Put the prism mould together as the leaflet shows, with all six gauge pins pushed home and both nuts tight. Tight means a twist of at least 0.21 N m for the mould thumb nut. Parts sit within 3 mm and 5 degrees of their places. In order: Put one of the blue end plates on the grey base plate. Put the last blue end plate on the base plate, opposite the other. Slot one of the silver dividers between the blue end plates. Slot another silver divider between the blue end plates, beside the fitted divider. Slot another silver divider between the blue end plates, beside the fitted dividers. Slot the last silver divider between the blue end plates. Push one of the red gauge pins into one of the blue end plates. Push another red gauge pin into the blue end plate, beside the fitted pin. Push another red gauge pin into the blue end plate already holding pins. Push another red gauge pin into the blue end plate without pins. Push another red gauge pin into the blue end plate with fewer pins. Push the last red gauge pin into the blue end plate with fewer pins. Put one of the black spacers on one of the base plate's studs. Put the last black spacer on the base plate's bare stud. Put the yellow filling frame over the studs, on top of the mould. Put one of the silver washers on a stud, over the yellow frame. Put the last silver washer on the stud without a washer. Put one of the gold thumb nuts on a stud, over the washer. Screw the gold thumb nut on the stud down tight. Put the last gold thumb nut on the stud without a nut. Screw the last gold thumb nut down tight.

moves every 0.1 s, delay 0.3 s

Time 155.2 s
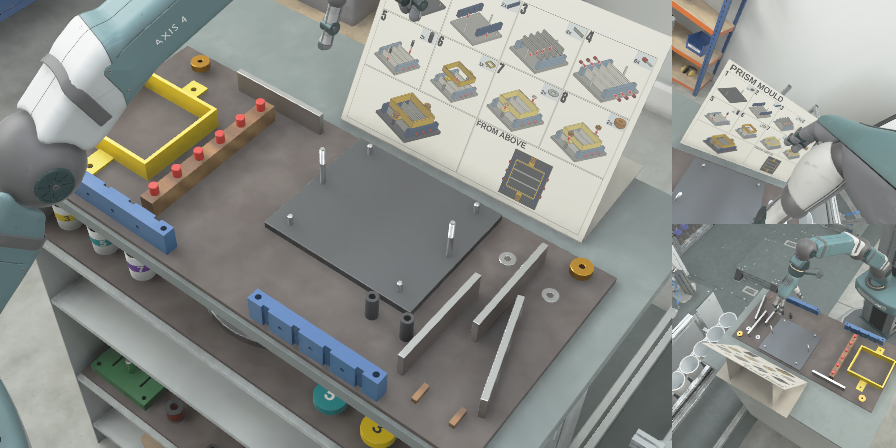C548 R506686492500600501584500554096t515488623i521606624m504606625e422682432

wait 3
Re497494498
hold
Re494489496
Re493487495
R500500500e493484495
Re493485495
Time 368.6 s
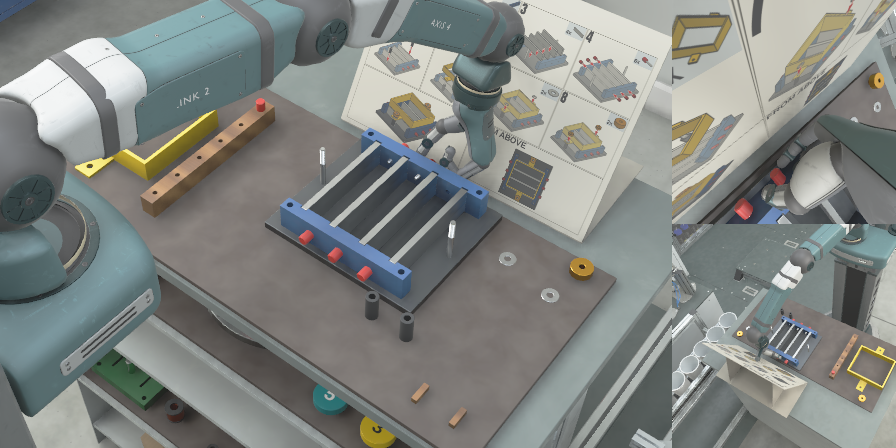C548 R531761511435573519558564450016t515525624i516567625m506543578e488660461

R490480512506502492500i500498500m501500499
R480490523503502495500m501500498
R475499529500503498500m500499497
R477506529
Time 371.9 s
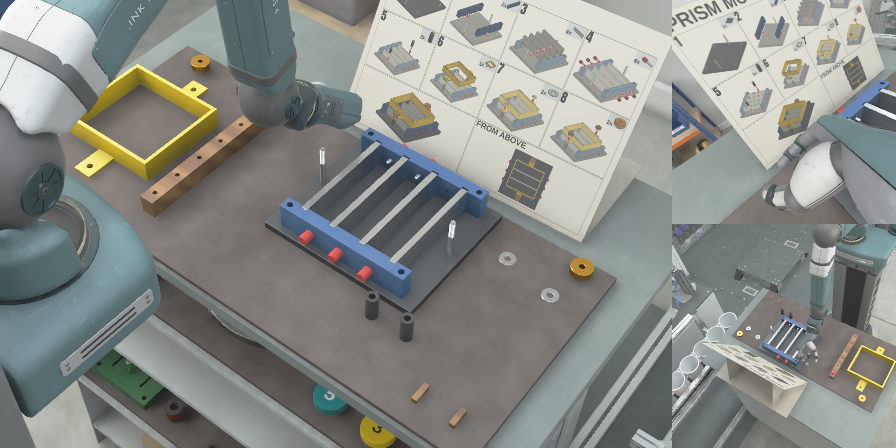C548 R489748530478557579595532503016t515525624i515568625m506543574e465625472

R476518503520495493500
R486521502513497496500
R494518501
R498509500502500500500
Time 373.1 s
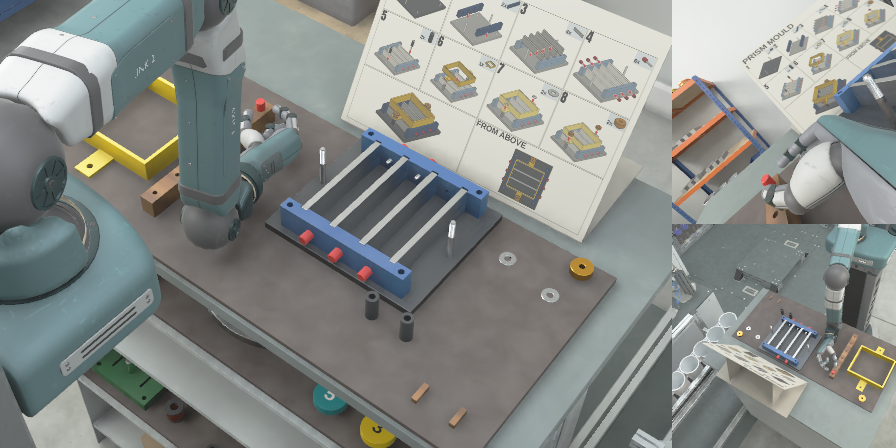C548 R469758535476514596597500525016t515525624i515568625m506543574e457666483

hold
R500500500
hold
Rt500505500i500495500
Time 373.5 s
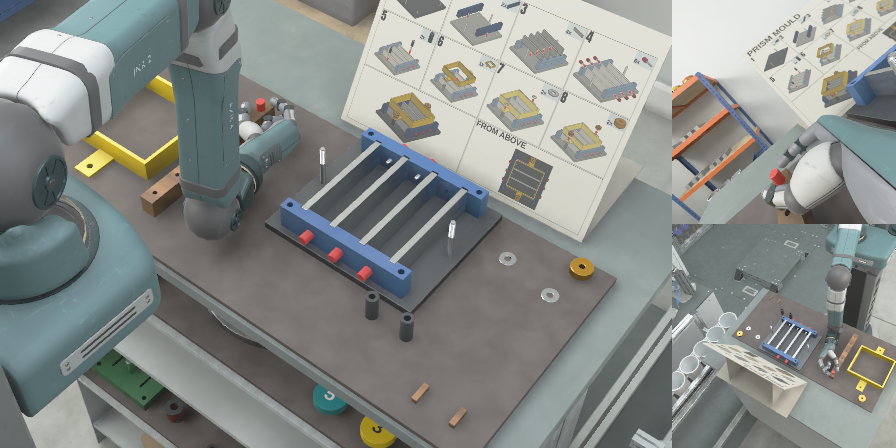C548 R468759540474514596596500527016t515525624i515568625m506543574e455667483

hold
Rt500505500i500495500
Rt500504500i501495500
Rt500504500i501495500
Rt499504500i500495500
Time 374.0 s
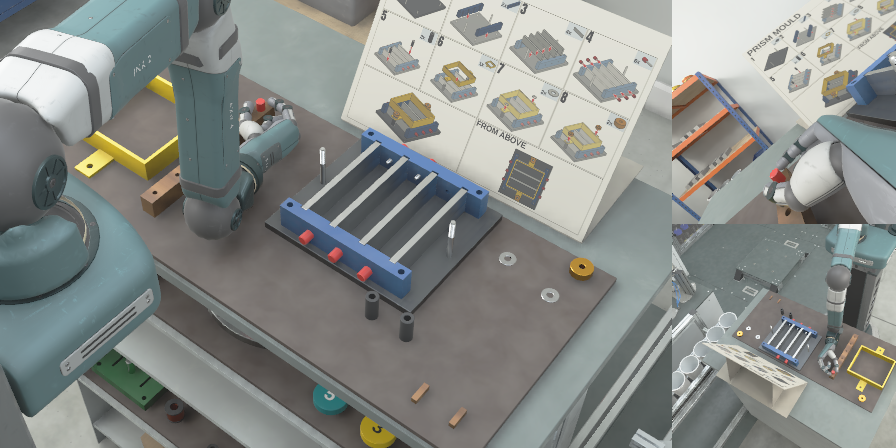C548 R468760540474514595596500527011t515529624i515564626m506543574e455667483

Rt499504500i500495500
Rt500503499i500496499
Rt501509497i502491496m500500498
Rt502514495i503485494m500500497
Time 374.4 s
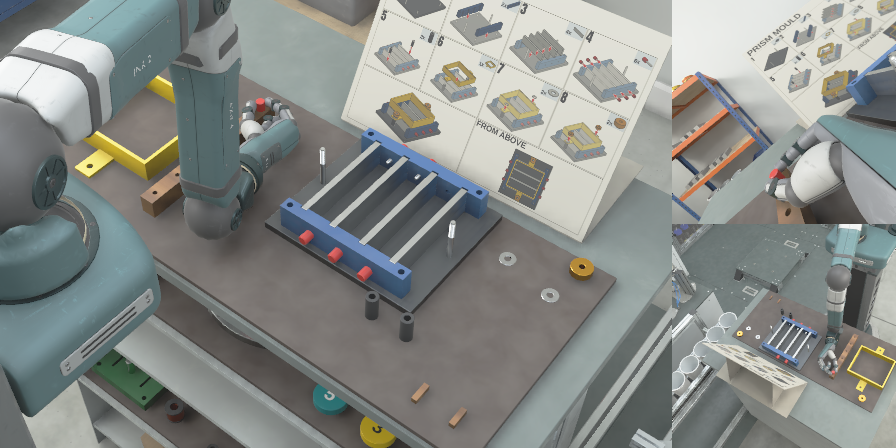C548 R468759540474514595596500527004t515533625i516559626m506543574e455667483

Rt502515495m500500497
Rt501515495i502485494m500500497
Rm500500497
Rm500500497
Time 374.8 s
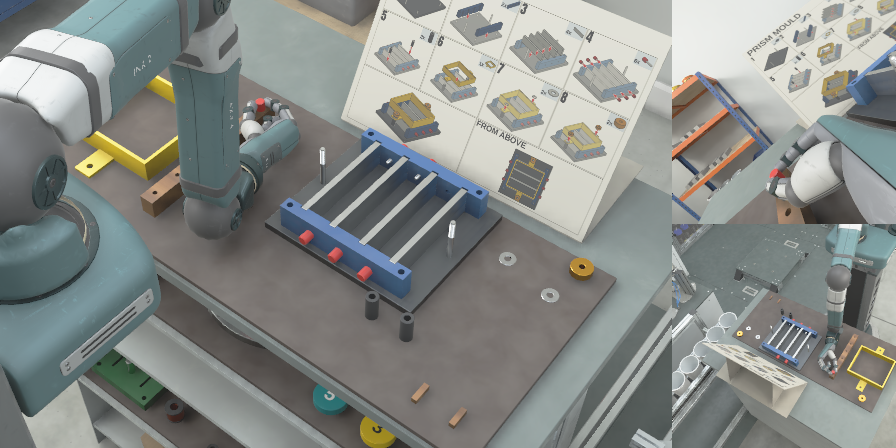C548 R468760540474514595596500527002t515534624i517558625m506543572e455667483

Rt502515495m500500497
R500498500
R500488500m500500497
R500478500
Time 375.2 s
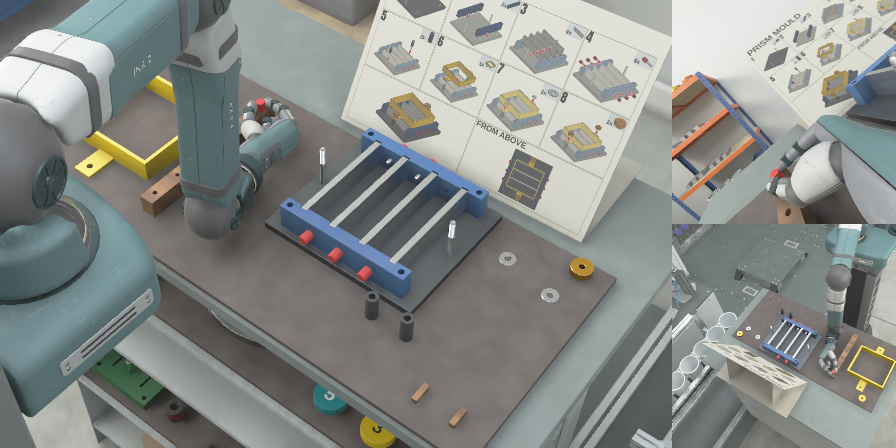C548 R468759540474514595596500527001t515534624i516557625m506544569e455667483

R500477500m500500497
R500481500
R500489500
Rm500501498
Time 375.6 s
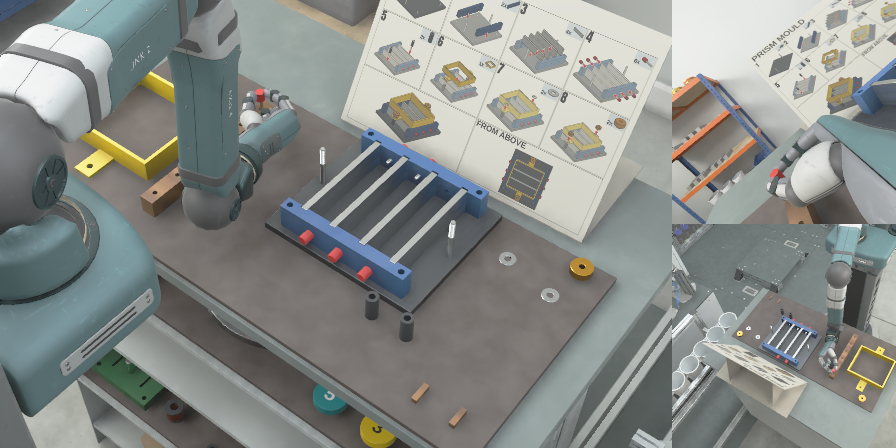C548 R468753540474514595596500527002t515534624i516557625m506544565e456662484

hold
hold
R515493495491503502500
R532487488481506505500
R546483483474509508500
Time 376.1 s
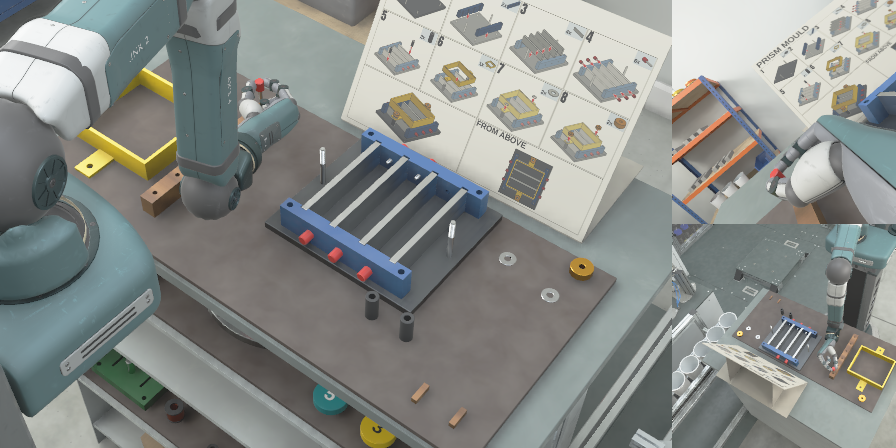C548 R469750540474514595596500527002t515534624i516557625m506545563e456657484

R555485480469510510500
R561489478466510513500
R564494477465510516500
R567498477466509518500
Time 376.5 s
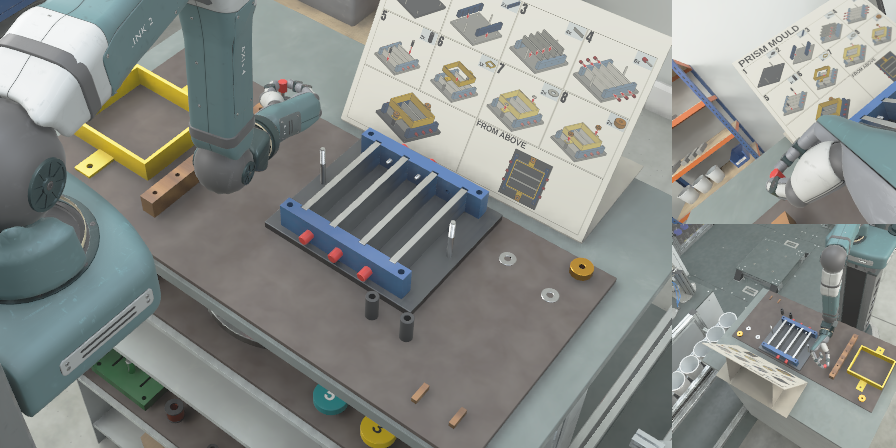C548 R480746535480533592598512517002t515534624i516557625m506545562e462640479

R568500477467508520500
R569504477469507521500
R568507477471506523500
R561511479476505522500
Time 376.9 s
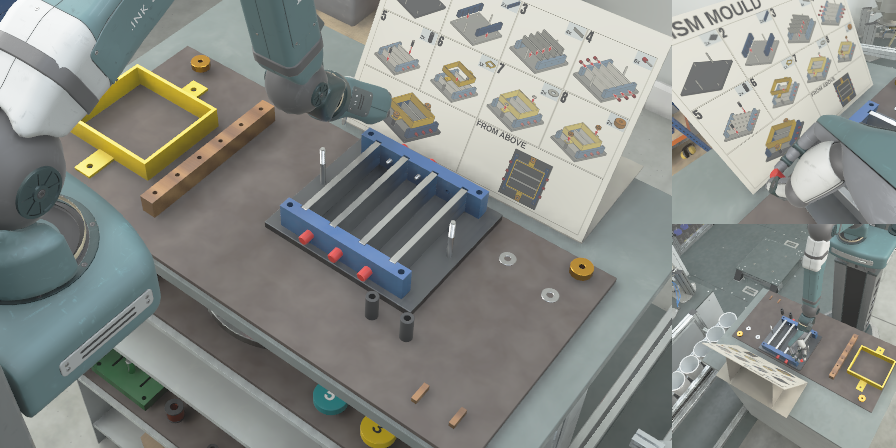C548 R505745526479568570593536492002t515534624i516557625m506545562e470618465

R552514482481504519500
R541516486485503516500
R530516489489502513500
R523516493492502510500
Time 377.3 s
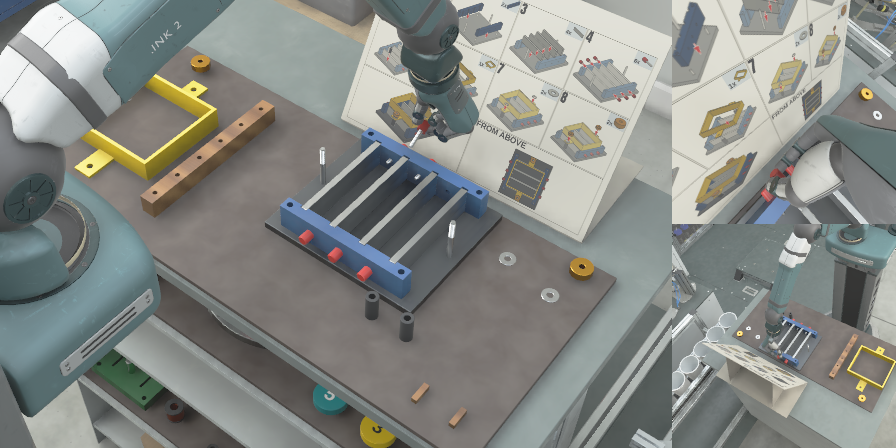C548 R528748517462581544578554468002t515534624i516557625m506545562e483627459

R515517495495501507500
R506518497
R502514499
hold
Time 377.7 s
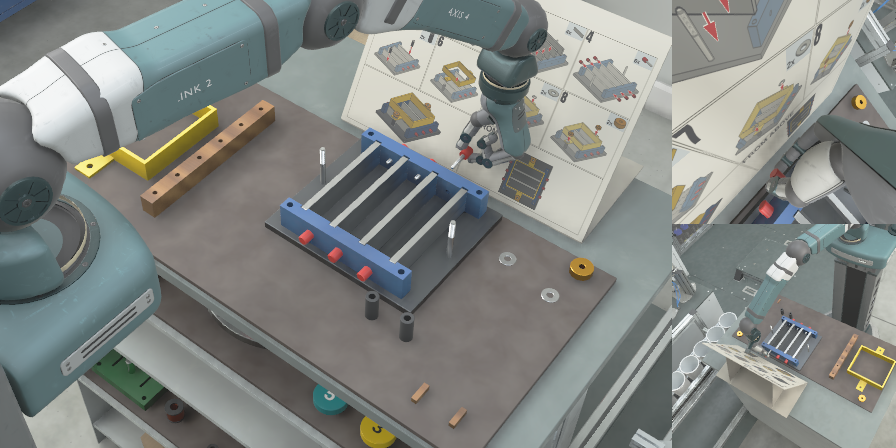C548 R545755510444578529562562452002t515534624i516557625m506545562e491656457

hold
hold
hold
hold
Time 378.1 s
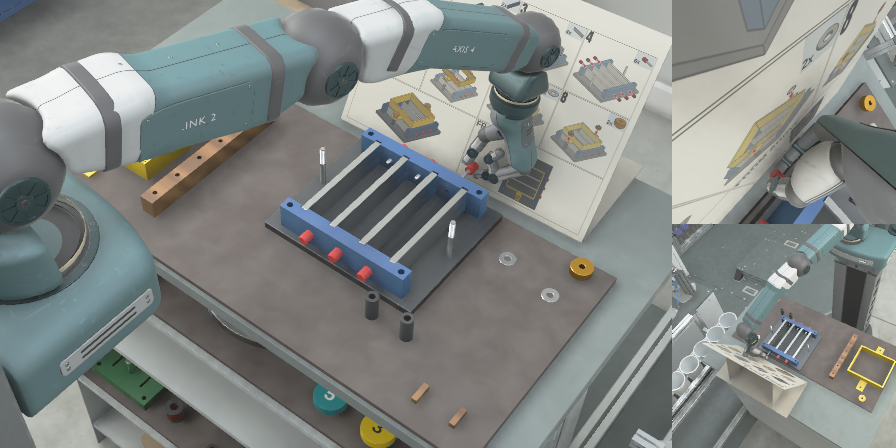C548 R546761509442577528560563451002t515534624i516557625m506545562e491669456

R499500500500501500500
hold
R498500499
hold
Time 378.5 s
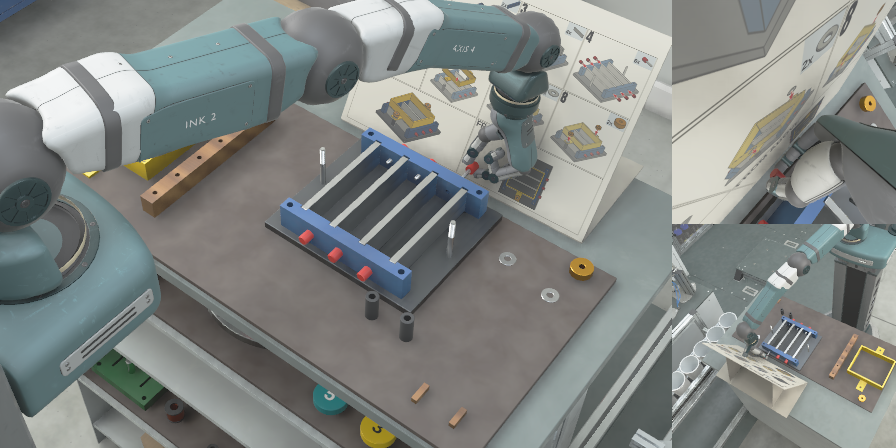C548 R546761509442577528560563451002t515534624i516557625m506545562e491668456

R498500498
R498500497
hold
hold
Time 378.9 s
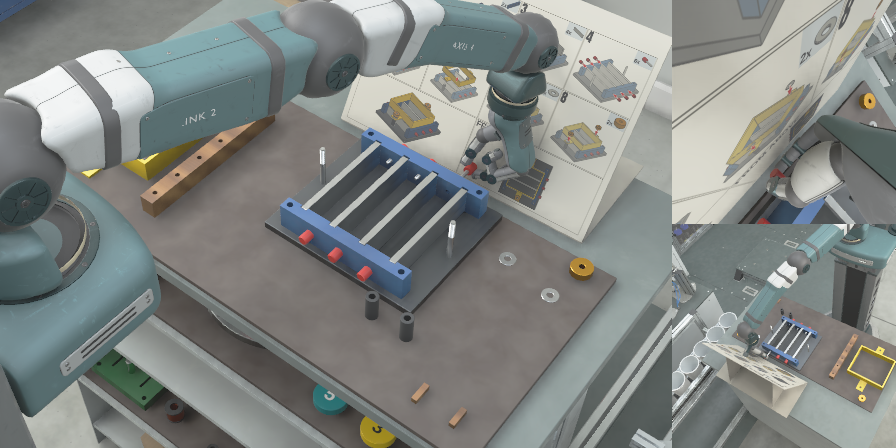C548 R546761509443577528560563450002t515534624i516557625m506545562e491666456

hold
hold
R497500497
R495500493
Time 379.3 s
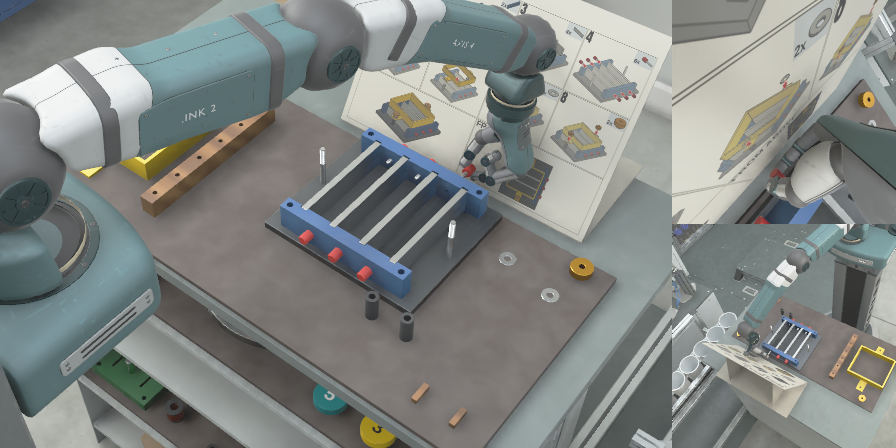C548 R545761508443577528560563450002t515534624i516557625m506545562e492664456

R494500491
R494500492499499502500
R494500493497496506500
R495501494495493509500
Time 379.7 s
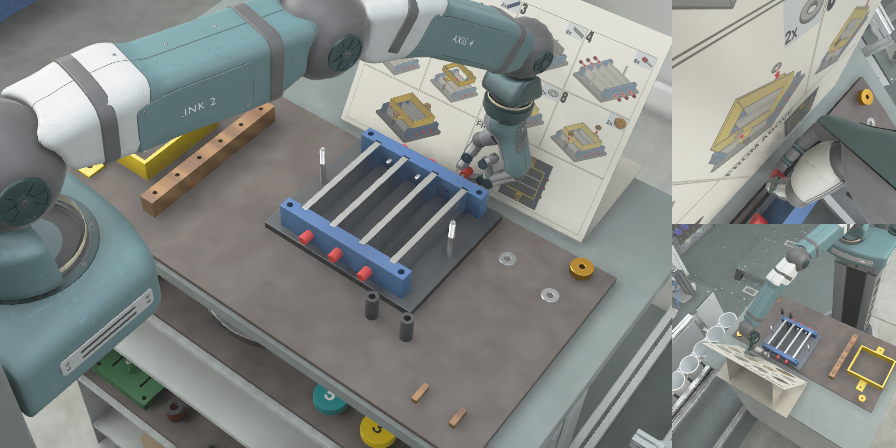C548 R544761506443577528560563450002t515534624i516557625m506545562e492660456

R497501496496494506500
hold
hold
R499500499500500500500
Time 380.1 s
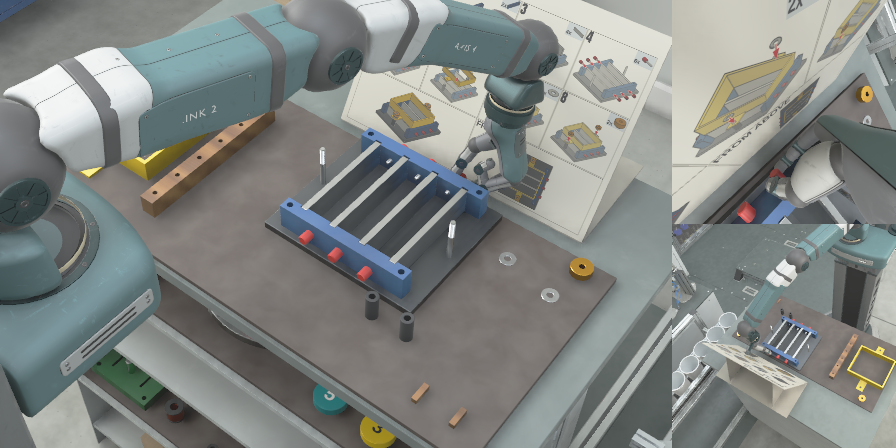C548 R541761503435573521558565451002t515535624i516557625m506545562e492664455

R500500500
hold
hold
R499500499
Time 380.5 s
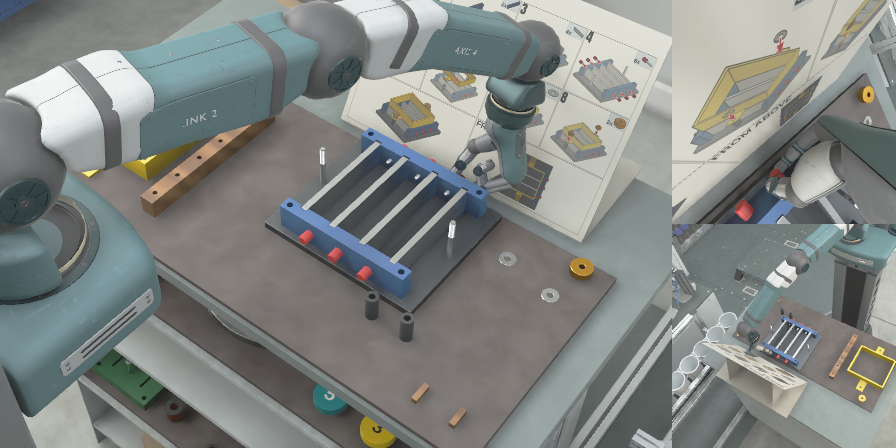C548 R541761503434572520558566452002t515535624i516557625m506545562e492666455

hold
hold
hold
Rt501508498i501492498
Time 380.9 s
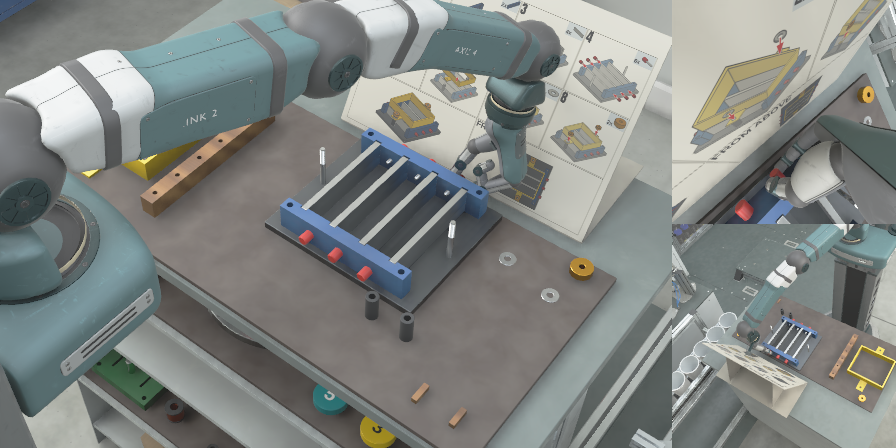C548 R541761503434572520558566452002t515535624i516558625m506545562e492666455

Rt500499500i500499500
Rt500498500i500502500
R499500499t500496500i500504500
Rt500490500i499511499m500500502
Rt500490500i499512500m500499508
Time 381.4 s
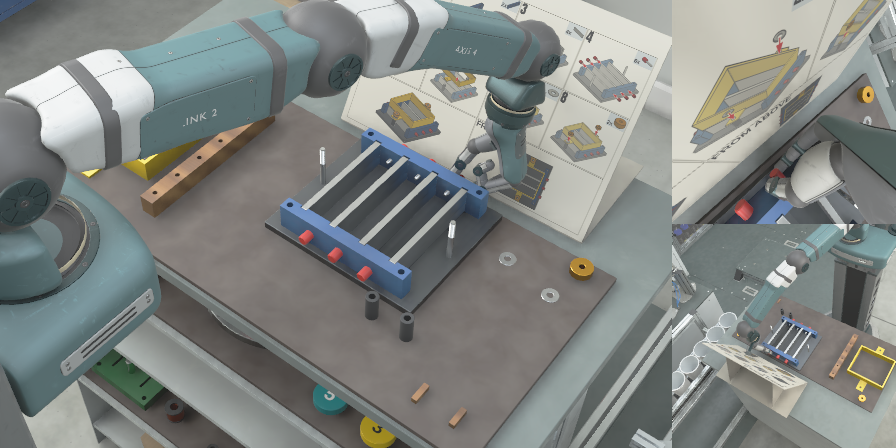C548 R541761503434572520558566452004t515533624i516559626m506545562e492666455

Rt500493500i500508500m500499507
Ri500506501m500498508
Ri499506501m500501510
Ri499506501
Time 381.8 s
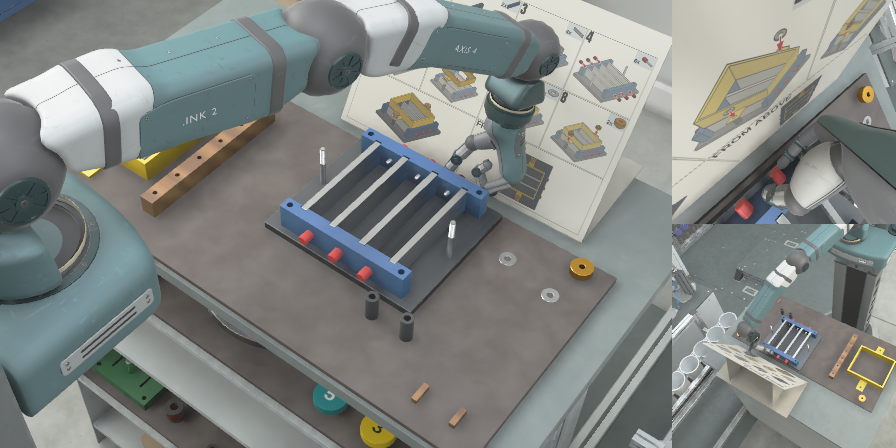C548 R541761503434572520558566452017t515524624i515567625m506544567e492665455

Ri499507501m500502507
Ri499507501m500502504
R504494497501501499500i499508501m500501503
R509479494503502496500m500502501
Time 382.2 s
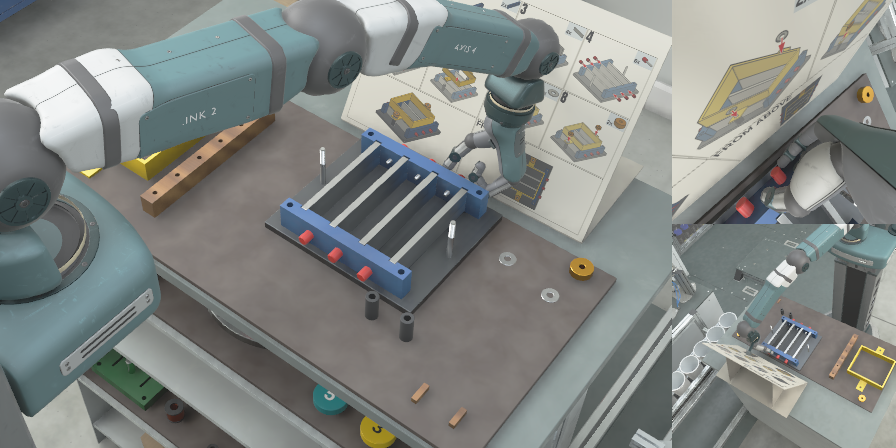C548 R541760503434572520558566452018t515522624i515568625m506543577e492665455

R507469488506501492500
R496470482508497490500i500498499m500500497
R488475478509494489500i501496499m500499495
R483479476508492489500i500495499m500498496
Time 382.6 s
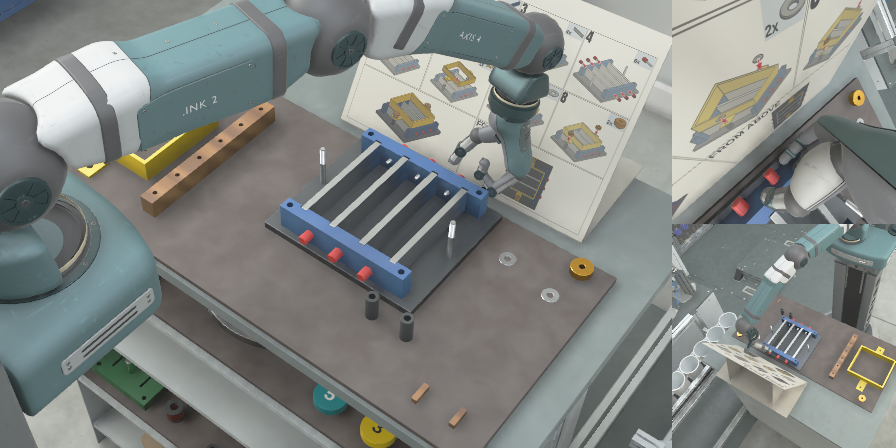C548 R543755502437574523560565453023t515522624i514575626m506545580e493658455

R476482465509488487500m500499498
R468488454509484483500i500499500m500499499
R462495446508482480500m500500499
R459501444506481478500
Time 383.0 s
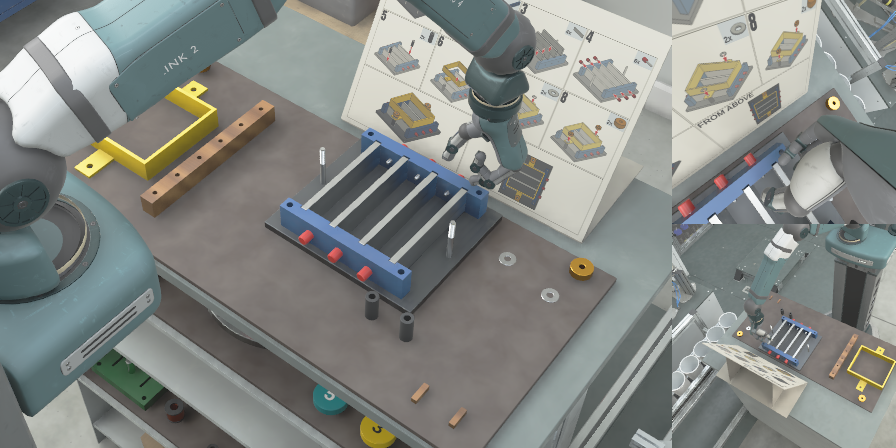C548 R540746494447580527572560465021t515522624i515572625m506544576e490628449

R461507446504483478500
R463511450502485478500
R468515457501488480500
R474518464499491483500
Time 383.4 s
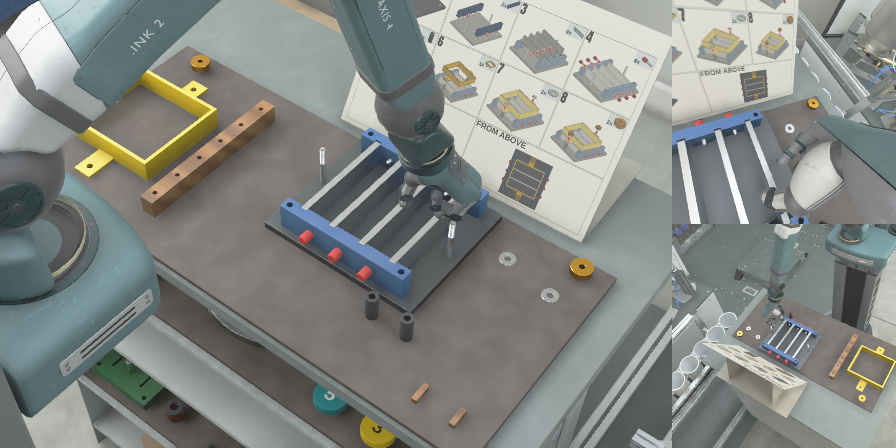C548 R525743473465590525592538493020t515522624i516571625m506544574e483607439

R480517473499494487500
R485514480499496491500
R491509488499498495500
hold
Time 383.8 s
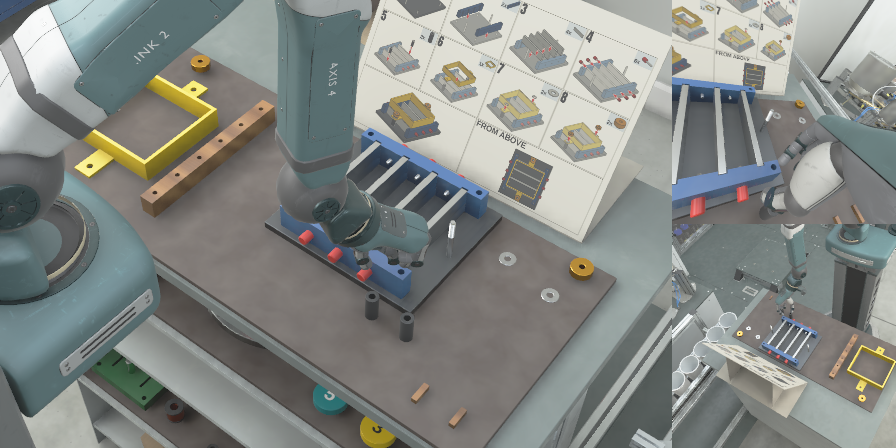C548 R511750453491597522599507512020t515522624i516571625m506544574e486608435

R499501499500500499500
hold
hold
R501510500
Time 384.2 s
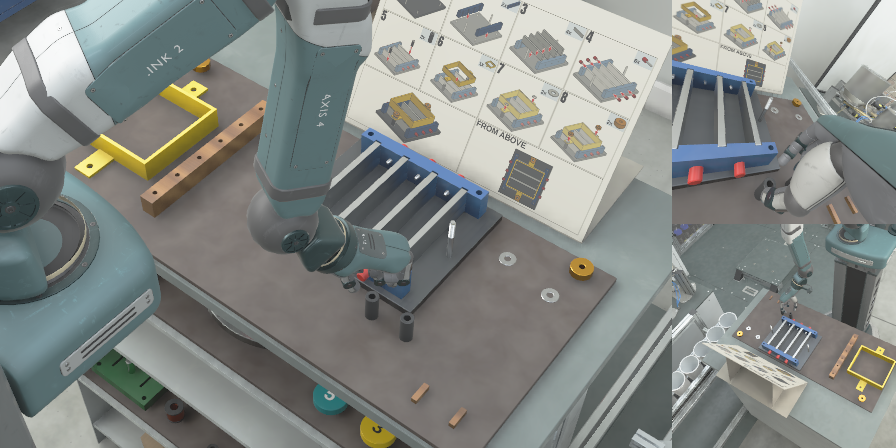C548 R508752449497598521599500515020t515522624i516571625m506544574e491614434

R501519500
R501520500
R500515500
R500508499
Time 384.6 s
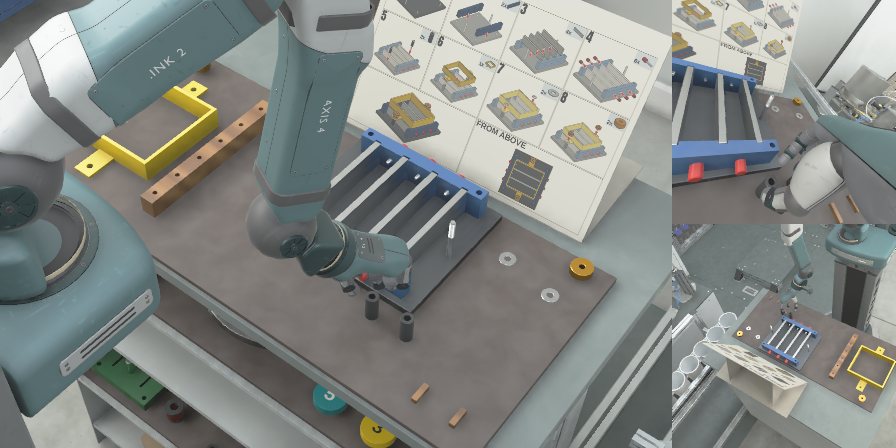C548 R508755449497598521599500515020t515522624i516571625m506544574e492616435

R500503500
hold
R500500500
Rt500504500i500497500
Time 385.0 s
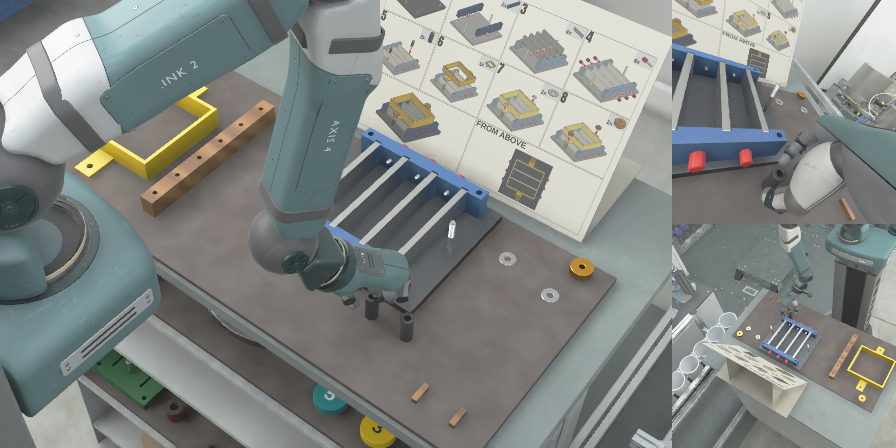C548 R508761449497598521599499515020t515522624i516571625m506544574e495623436

hold
Rt500504500i500497500
Rt500504500i500497500
Rt500504500i500497500
Rt500504500i500497500
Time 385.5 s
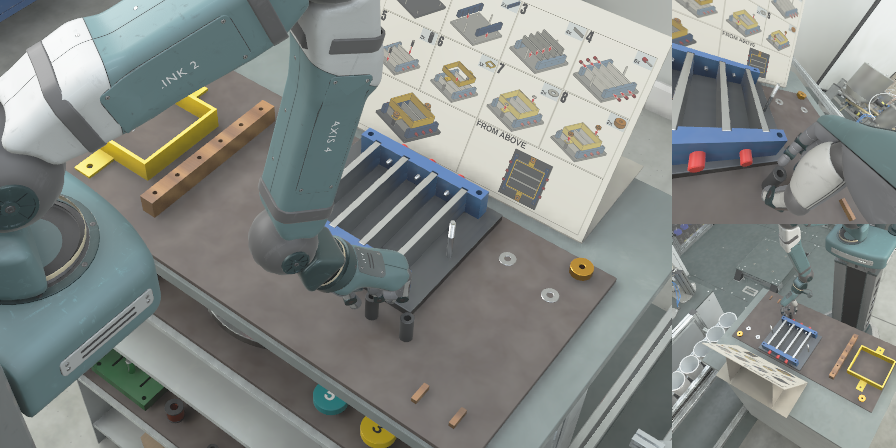C548 R508761449497598521599499515017t515525624i516569625m506544574e495623436

Rt500504500i500497500
Rt500504500i500497500
Rt500504500i500496500
Rt500504500
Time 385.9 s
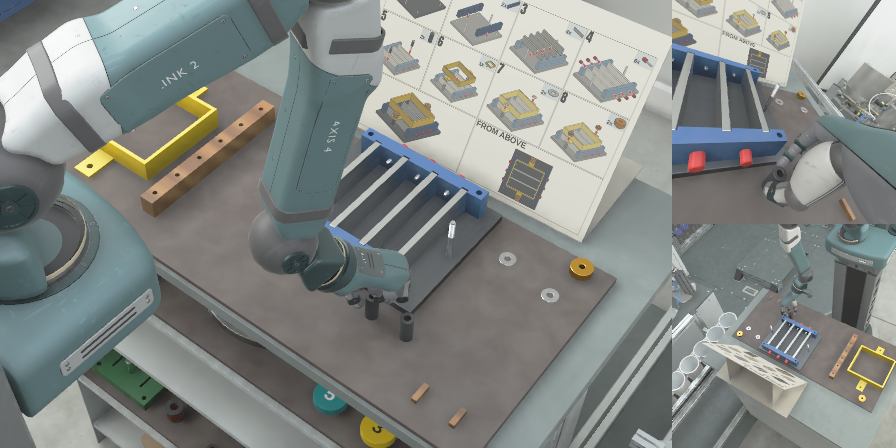C548 R508761449497598521599500515010t515530624i516566625m506544574e495623436

Rt500501499i500499499
Rt500506498i500494498m500500498
Rt501511497i501490497m500500497
Rt501512496i502489497m500500497
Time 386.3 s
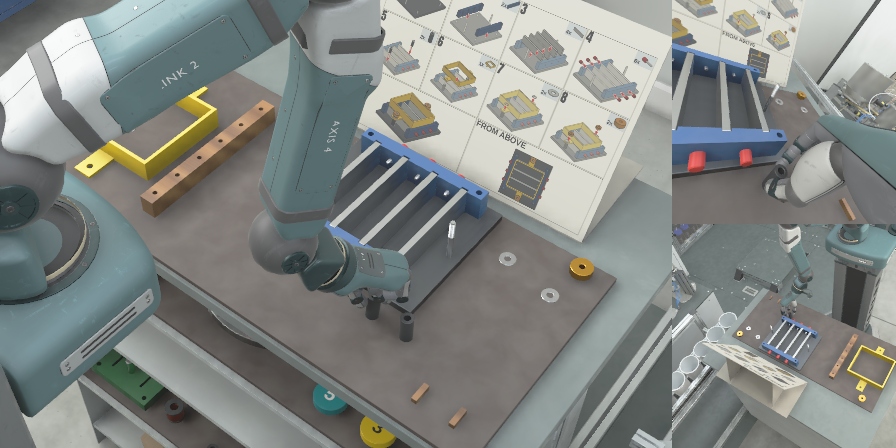C548 R508761449497598521599500515006t515533625i516563625m506544574e495623436

Rt501512496i502489497m500500497
Rm500500497
Rm500500497
Rm500500497
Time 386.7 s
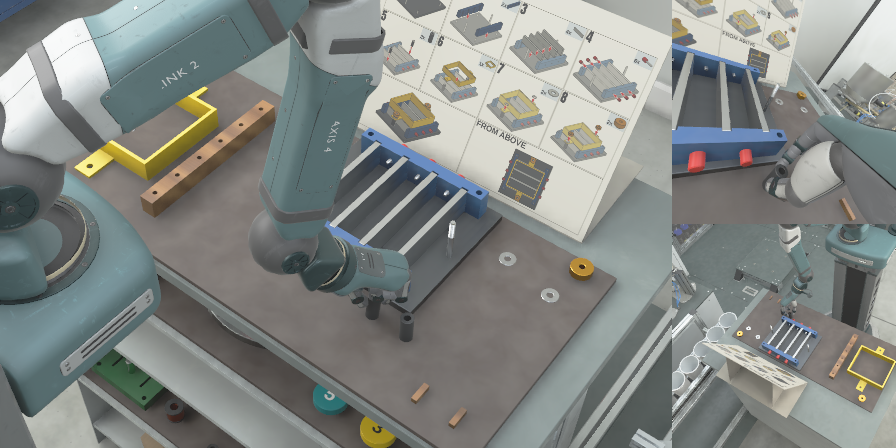C548 R508761449497598521599500515004t516534624i516562625m506544572e495623436

hold
R501497500m500500497
R503482502
R507466506500499500500m500500497
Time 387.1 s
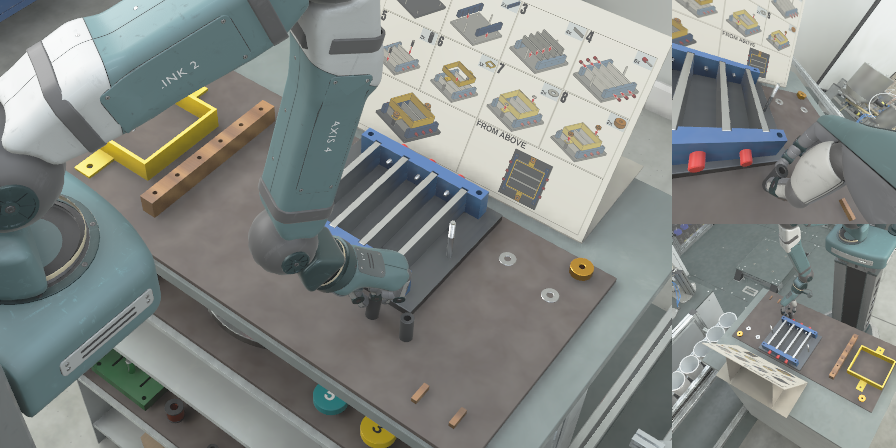C548 R508761449497598521599500515004t516535624i516562625m507544567e495623436

R518455516500498500500
R528452526500497500500
R536456533500496500500i501488496m500501499
R539466536500496500500
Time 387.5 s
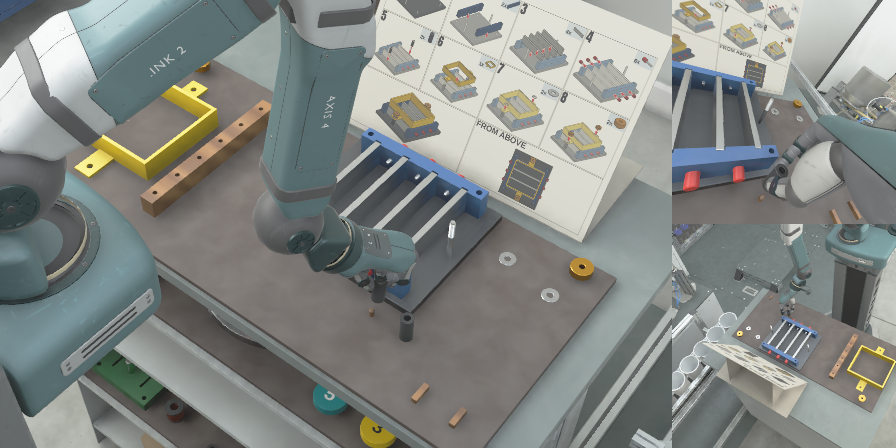C548 R511751451497598520599500516004t516535624i516562625m507544564e491615435

R537480534500497500500
R532492529500498500500
R523504521
R514510513500499500500
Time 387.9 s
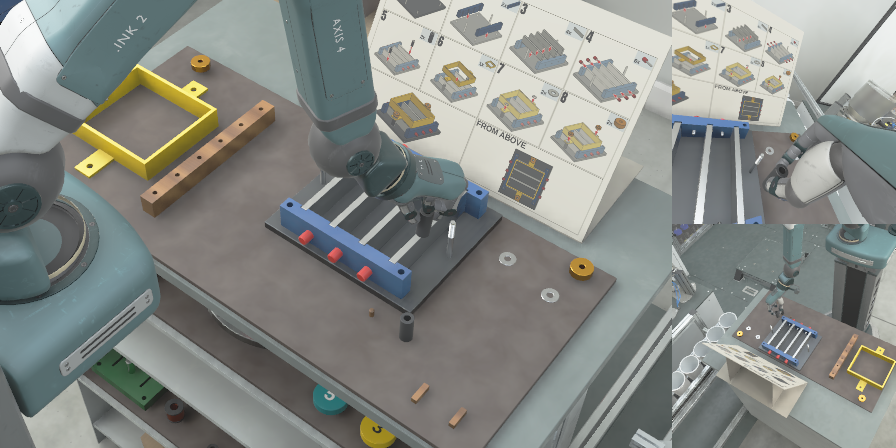C548 R526735464496598520598499521004t516535624i515562625m507545563e480600433

R506508506
hold
R500500500501500499500
hold
